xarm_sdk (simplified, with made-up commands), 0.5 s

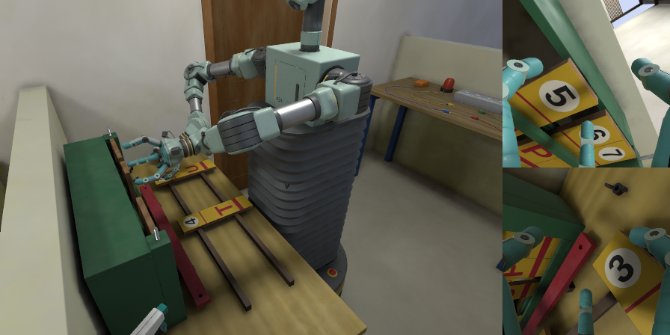R 512 -315 93, 82 0 -57, -57 1 -82, 102, tips 0 -59 147, 51 30 147, -52 29 147. L 633 -53 292, 100 -3 -5, 5 -1 100, 104, tips 0 62 147, 53 -29 147, -52 -28 147. Base. Camera 729 764 764, -44 -71 -55, -85 53 0
right.set_servo_cartesian([511.7, -314.6, 92.8, -124.8, 0.2, -90.4])
right.set_gripper_position(612)
right.move_thumb(0.0, -59.1, 146.9)
right.move_index(51.2, 29.8, 146.6)
right.move_middle(-51.6, 29.1, 146.7)
left.set_servo_cartesian([632.8, -52.7, 292.1, 92.7, -0.3, 88.1])
left.set_gripper_position(624)
left.move_thumb(0.0, 61.6, 146.9)
left.move_index(52.5, -29.3, 147.2)
left.move_middle(-51.5, -28.0, 147.3)
base.move(0.0, 0.0, 0.0)

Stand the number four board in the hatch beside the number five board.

right.set_servo_cartesian([511.6, -314.5, 92.9, -124.8, 0.1, -90.4])
right.move_thumb(0.0, -59.6, 146.9)
right.move_index(51.5, 30.2, 146.5)
right.move_middle(-52.1, 29.1, 147.1)
left.set_servo_cartesian([580.8, -49.7, 287.2, 106.2, 0.0, 89.3])
left.set_gripper_position(616)
left.move_thumb(0.0, 59.8, 146.9)
left.move_index(52.1, -29.7, 146.9)
left.move_middle(-51.7, -28.9, 146.6)
base.move(0.1, 0.1, 0.0)
